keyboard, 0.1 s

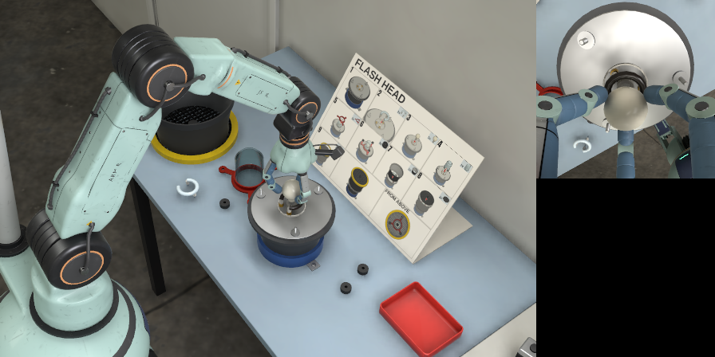R 52 1221 1050, 0 100 -1, -55 0 -84, 42, tips 0 -29 146, 25 15 147, -25 15 147. Base. Camera 1408, 0 75 66, 100 0 0

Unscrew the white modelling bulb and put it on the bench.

> x17 thumb 0 2 0 index -1 -1 0
